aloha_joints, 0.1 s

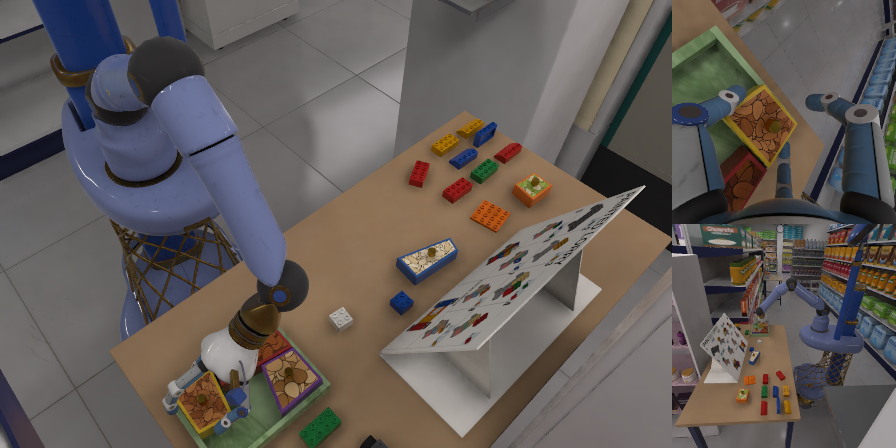R joints -9 49 -2 90 125 -59 12, 587 -107 61, 6 -72 -69, -84 -41 35, 81, tips 0 -55 147, 31 18 145, -48 28 146. Torso joints 462. Base. Camera 946 -70 873, -53 33 -78, 52 85 0
[-0.166, 0.854, -0.032, 1.579, 2.181, -1.036, 0.202, 0.57, 0.000, -0.055, 0.147, 0.031, 0.018, 0.145, -0.048, 0.028, 0.146, 0.462, 0.000, 0.000, 0.000]

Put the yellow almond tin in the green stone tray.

[-0.165, 0.854, -0.032, 1.580, 2.181, -1.035, 0.202, 0.58, 0.000, -0.056, 0.147, 0.032, 0.018, 0.145, -0.049, 0.028, 0.146, 0.462, 0.000, 0.000, 0.000]
